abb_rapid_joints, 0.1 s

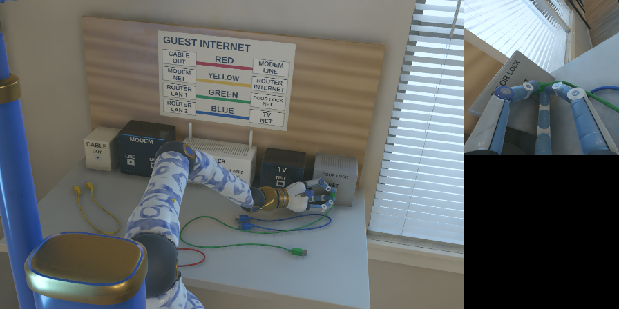R joints -11 80 -42 76 -96 38 -26, 695 -355 48, 45 -89 -9, -19 0 -98, 7, tips 0 -15 147, 8 8 145, -3 8 144. Torso joints 505. Base. Camera -610 -237 848, 87 12 -47, 16 -99 4
MoveAbsJ [-11.1,80.4,-42.3,75.8,-95.5,38.4,-25.7], vmax, fine, tool0;
g_MoveTo 6.9;
Set_thumb [0.0,-14.6,147.0];
Set_index [7.9,7.9,144.8];
Set_middle [-3.3,8.1,143.6];
Set_torso [505.0];
Set_base [0.0,0.0,0.0];

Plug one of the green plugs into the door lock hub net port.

MoveAbsJ [-11.7,80.3,-42.4,76.5,-96.3,38.2,-25.0], vmax, fine, tool0;
g_MoveTo 0.0;
Set_thumb [0.0,-10.5,143.0];
Set_index [5.9,3.9,141.8];
Set_middle [-5.2,5.1,141.6];
